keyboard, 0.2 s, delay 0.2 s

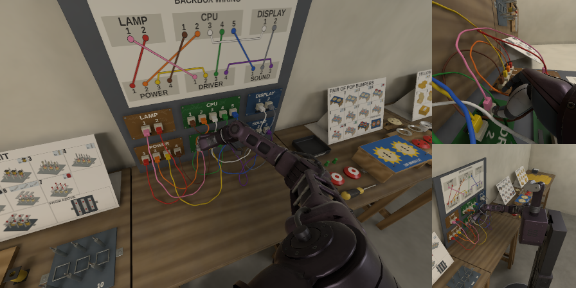R -56 524 539, -32 73 60, -90 -3 -44, 22, tips 13 16 104, 13 63 105, 5 37 62, -8 34 55, -18 32 51. Base. Head -37 43. Camera 1528, 0 68 73, 100 0 0

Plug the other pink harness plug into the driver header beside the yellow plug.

> d23 s34 z13
